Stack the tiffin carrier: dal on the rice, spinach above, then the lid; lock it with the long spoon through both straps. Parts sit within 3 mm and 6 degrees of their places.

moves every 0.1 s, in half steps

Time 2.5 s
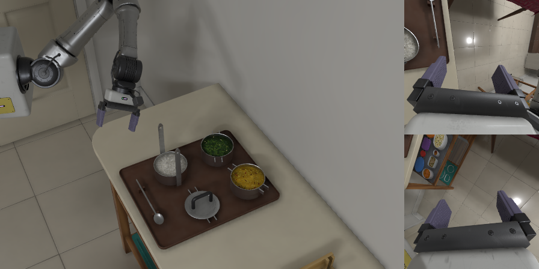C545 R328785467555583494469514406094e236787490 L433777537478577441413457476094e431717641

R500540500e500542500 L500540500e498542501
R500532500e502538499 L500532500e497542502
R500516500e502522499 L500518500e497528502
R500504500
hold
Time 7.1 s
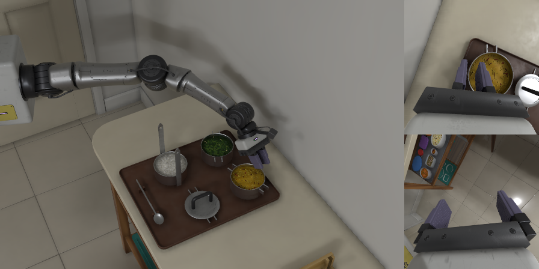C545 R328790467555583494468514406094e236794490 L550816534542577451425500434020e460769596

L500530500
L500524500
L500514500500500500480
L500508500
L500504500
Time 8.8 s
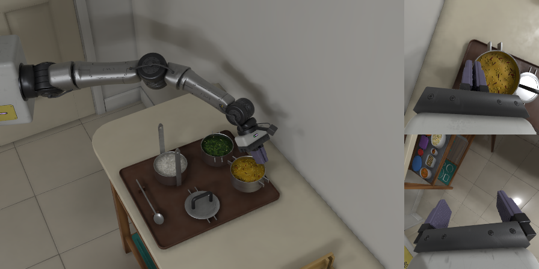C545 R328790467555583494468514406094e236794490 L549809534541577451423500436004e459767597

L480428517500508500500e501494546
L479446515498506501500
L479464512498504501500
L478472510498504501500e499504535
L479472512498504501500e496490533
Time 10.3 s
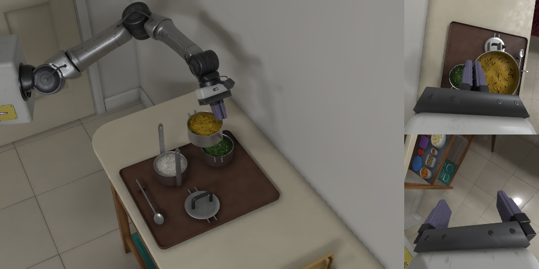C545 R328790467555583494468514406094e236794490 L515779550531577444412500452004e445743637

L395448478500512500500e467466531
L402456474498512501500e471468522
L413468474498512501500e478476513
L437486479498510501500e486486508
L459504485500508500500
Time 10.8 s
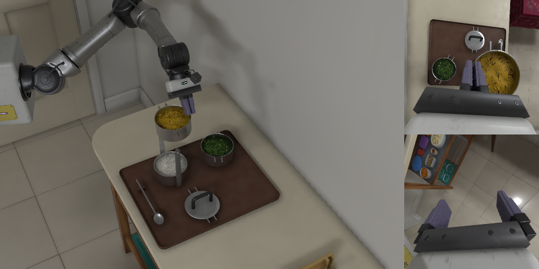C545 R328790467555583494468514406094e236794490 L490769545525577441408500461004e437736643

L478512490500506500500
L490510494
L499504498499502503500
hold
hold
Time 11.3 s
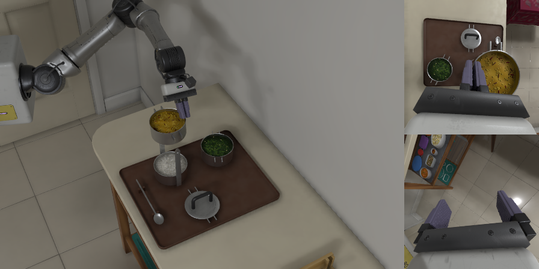C545 R328790467555583494468514406094e236794490 L487771544523577440407500464004e438736643

hold
L500506500499500503500
L500516500499500505500
L501530502
L501542502499502503500
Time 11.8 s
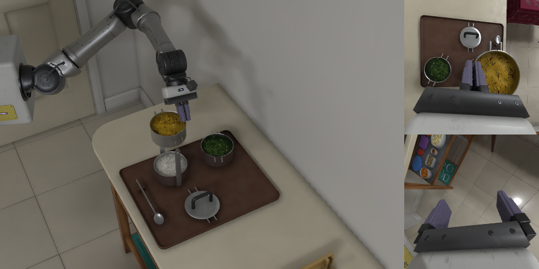C545 R328790467555583494468514406094e236794490 L487775544522577440407498464004e438738644

L500556500
L500564500
L500568500
L500570500
L500568500
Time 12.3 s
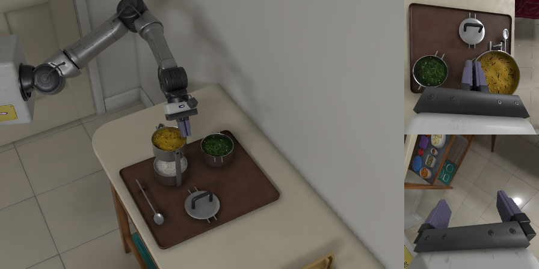C545 R328790467555583494468514406094e236794490 L487792544521577440406498465004e441741643

L501566502
L501560502
L498552501
L498536501
L500524500
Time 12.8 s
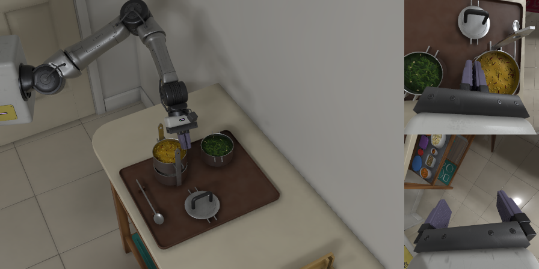C545 R328790467555583494468514406094e236794490 L487807544521577440406498465004e443743641

L502514499
L500508500
L500504500
L500504500500500500516
hold
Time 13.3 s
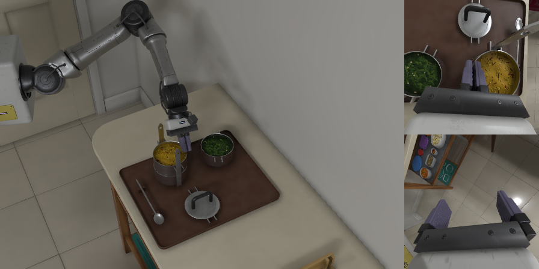C545 R328790467555583494468514406094e236794490 L487809544521577440406498465004e444744640

L500500500
hold
hold
hold
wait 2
L500492500
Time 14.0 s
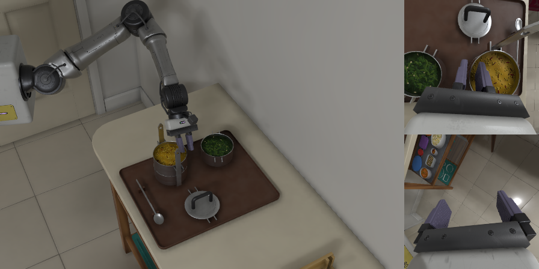C545 R328790467555583494468514406094e236794490 L487809544521577440406498465020e444744640

L501482502
L507474508500502500500
L516474516503504501500
L531486533504510500500
L545502546507516500500
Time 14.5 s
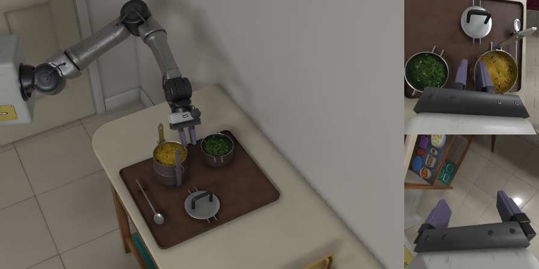C545 R328790467555583494468514406094e236794490 L490804547519578440405499468020e443746643

L549522553507520500500
L547534549507518500500
L532538535507514500500
L517534518505510501500
L506526506
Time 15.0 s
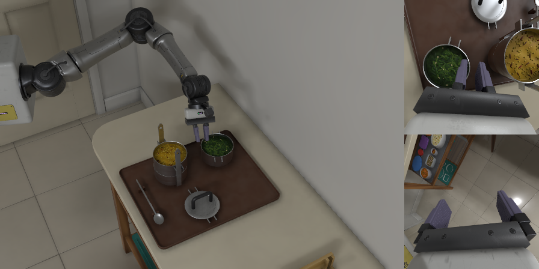C545 R328790467555583494468514406094e236794490 L500812558510582443402499482020e445756646

L501516502502502499500
hold
hold
hold
L500508500
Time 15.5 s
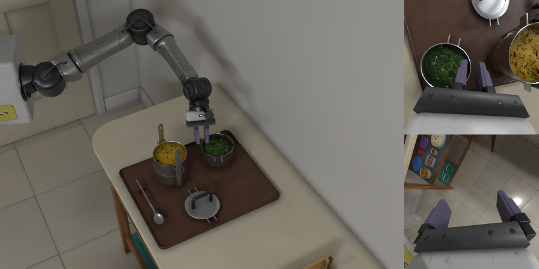C545 R328790467555583494468514406094e236794490 L500814558510582443402500483020e445756645

L500518500
L499528498
L499532498
L500526500
L500516500500500500480
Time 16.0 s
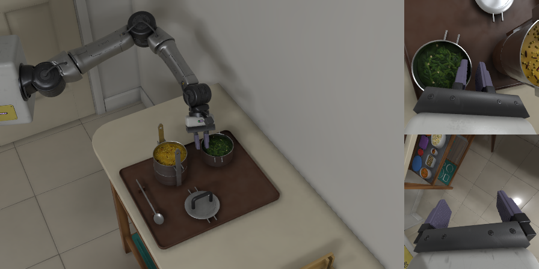C545 R328790467555583494468514406094e236794490 L500820558510582443402500483020e446758644

L501508502
L500504500
hold
hold
hold
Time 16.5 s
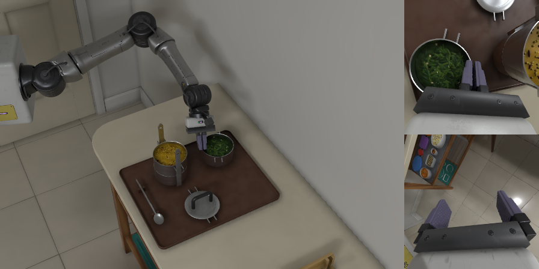C545 R328790467555583494468514406094e236794490 L500821558510582443402499482004e447758644

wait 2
L500492500
L500480500
L503460501499498498500
L502442499499496498500
L494420494499492498500e485472511
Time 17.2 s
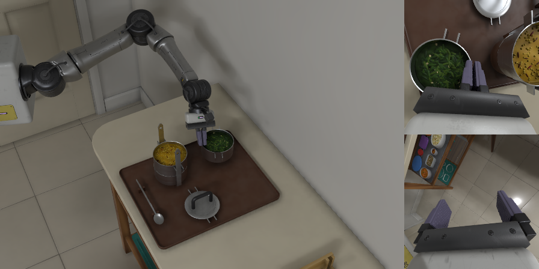C545 R328790467555583494468514406094e236794490 L500814558510582443402499481004e445756645

L483408487502486499500e482460508
L469404479500482500500e479448503
L459408469500482500500
L447414461499482498500
L440422456499482498500
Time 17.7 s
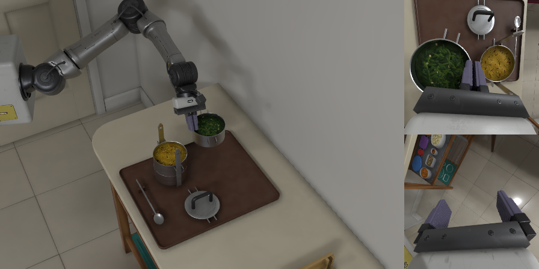C545 R328790467555583494468514406094e236794490 L491791551519582446406500467004e440742645

L435428452499482498500
L431432450500482500500
L430436448500484500500
L430442448500484500500
L436454454498484501500e483460471
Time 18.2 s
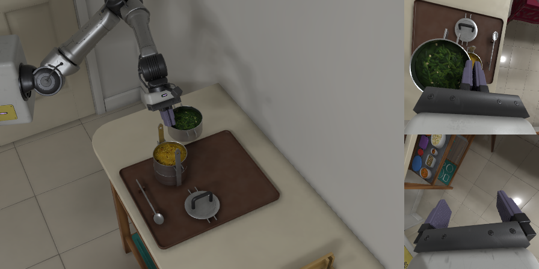C545 R328790467555583494468514406094e236794490 L473774538527582450412500452004e432724637

L443466461500484500500e500488479
L458484471499488498500e510504485
L472500479499492498500e505498485
L487508489
L496508498500498500500
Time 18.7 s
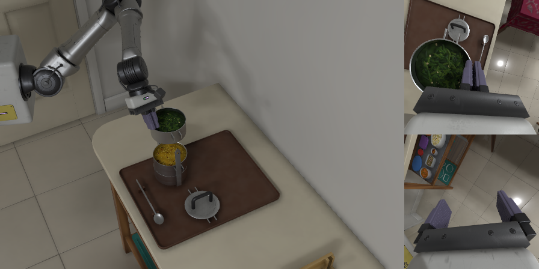C545 R328790467555583494468514406094e236794490 L463771531532582452417499444004e433722633

hold
hold
hold
L500506500
L501518502502498499500
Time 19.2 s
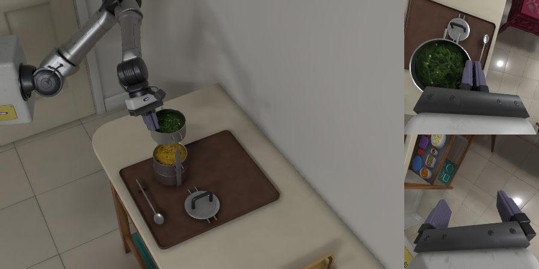C545 R328790467555583494468514406094e236794490 L463772532532582452418499443004e433722633

L499534503
L498546501
L500560500500500500500
L500568500
L501564502
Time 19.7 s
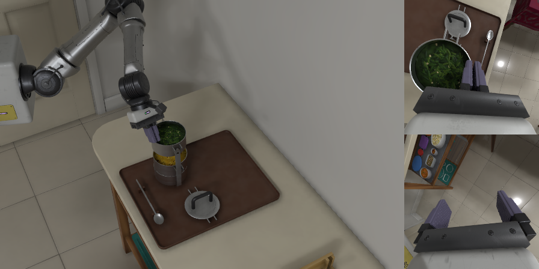C545 R328790467555583494468514406094e236794490 L463787532532582452418499443004e435724630

L499554503
L500542500
L500528500
L500516500
L500510500
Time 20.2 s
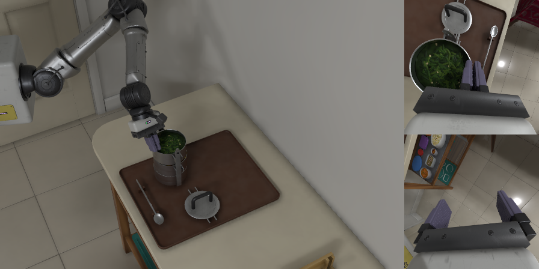C545 R328790467555583494468514406094e236794490 L463796532532582452418499443004e438725628

hold
L502504499500500500516
hold
L501502502
hold
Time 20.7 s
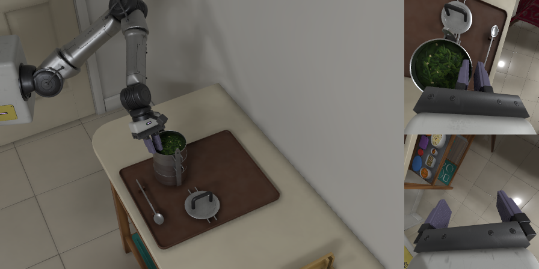C545 R328790467555583494468514406094e236794490 L463797532532582452418499443019e438726628

hold
hold
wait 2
L500490500
L500480500
L500468500500498500500
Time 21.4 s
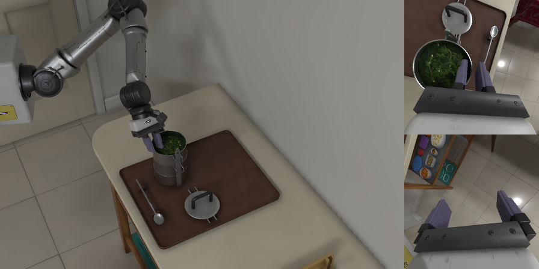C545 R328790467555583494468514406094e236794490 L463794532532582453418499443020e437725628

L500462500500496500500
L502462499500492500500
L502468496500486500500e484476488
L506476487500478500500e488474472
L510484478500470500515e500484461
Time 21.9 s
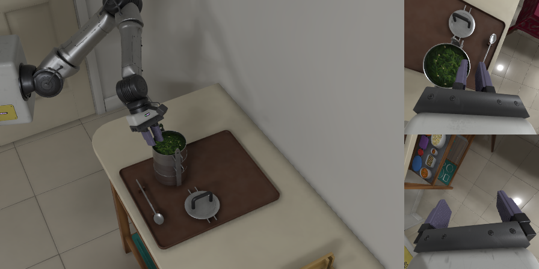C545 R328790467555583494468514406094e236794490 L464786530538582457426499432020e434720627

L516496468500464500500e510490446
L519506461500462500500e508488430
L522514455500462500500e506486418
L523520452500462500500e507492413
L522524450500462500500e522514418
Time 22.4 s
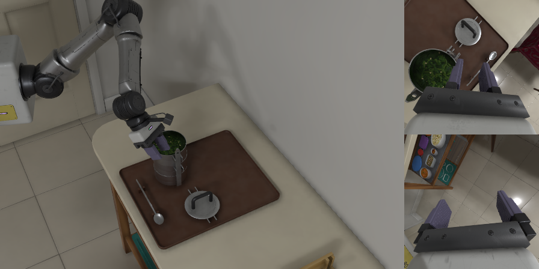C545 R328790467555583494468514406094e236794490 L470788519550582473453499412035e436718608

L526526453500462500500e525524423
L531528459500462500500e515520422
L535528466499462498500
L540528472499462498500
L544528479500462500500
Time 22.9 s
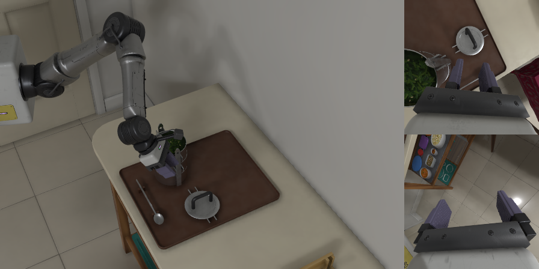C545 R328790467555583494468514406094e236794490 L478796510556582491486499401035e439722588

L548528486502464499500
L551528489502462499500
L554528494500462500500
L555528496500462500500
L556530500499462498500
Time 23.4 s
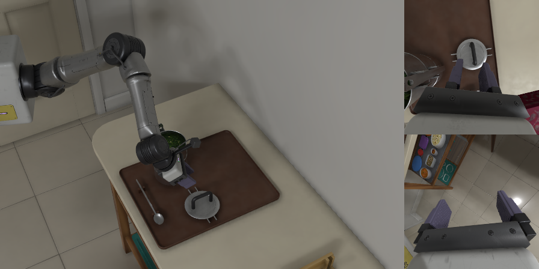C545 R328790467555583494468514406094e236794490 L492803508556582512520500402035e440730573

L553532499499464498500
L545536502500468500500
L533536502500472500500
L522532501502478499500
L512526500502484499500
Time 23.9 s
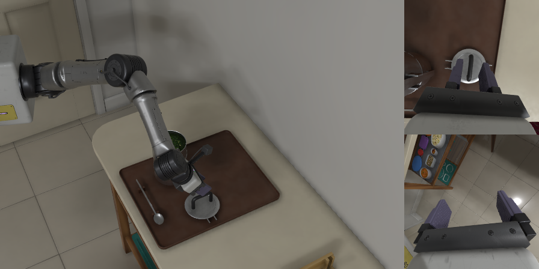C545 R328790467555583494468514406094e236794490 L502812508551582526545501411035e442740562

L504518500500492500500
L502512499499496498500
L501506502
L500502500500500500500
hold
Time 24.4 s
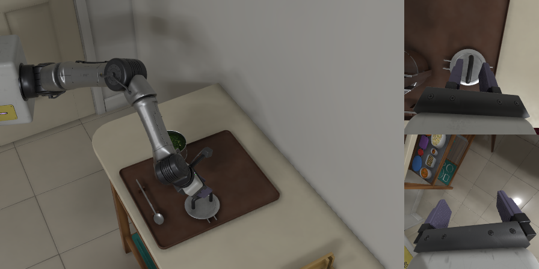C545 R328790467555583494468514406094e236794490 L502814508551582527547500412035e442742560

L500500500
hold
L501506502
L500516500
L500528500
L500534500
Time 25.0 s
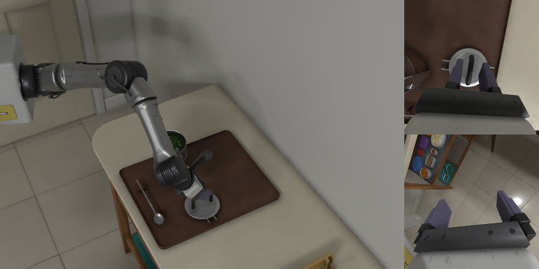C545 R328790467555583494468514406094e236794490 L502818508551582527547500412035e442743559

L500534500500498500500
L500528500
L500520500
L500512500500500500465
L500506500
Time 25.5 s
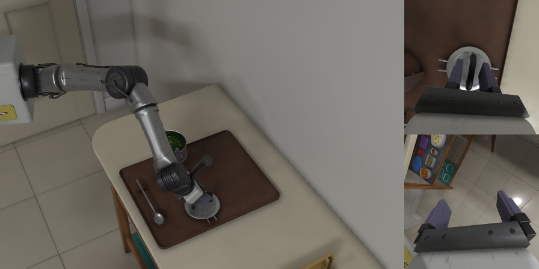C545 R328790467555583494468514406094e236794490 L502824508550582528548500412034e442746557

L500504500
hold
hold
hold
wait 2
L500490500
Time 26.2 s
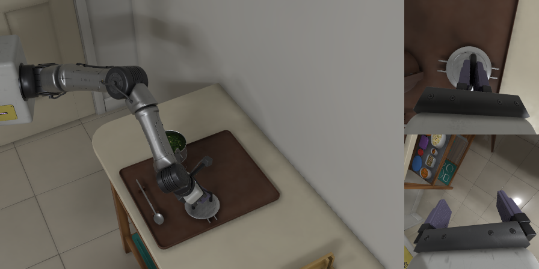C545 R328790467555583494468514406094e236794490 L502824508550582528548500412011e442747557

L500478500
L500462500
L502450503
L510442517
L519440537
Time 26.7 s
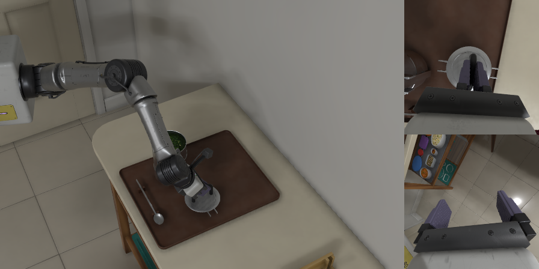C545 R328790467555583494468514406094e236794490 L502814509550582528548500412011e442742560

L532440563
L541442578
L547448589
L548450590
L544454592e516490588
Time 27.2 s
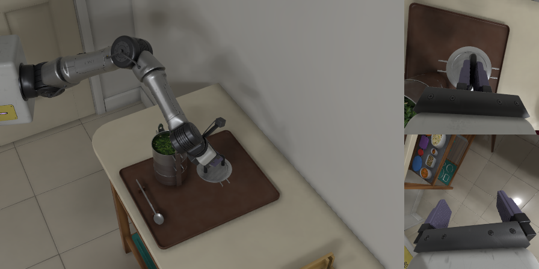C545 R328790467555583494468514406094e236794490 L513800529550582527548500412011e446734580

L539452591e510488585
L519452581
L494446566
L458442543
L431440524
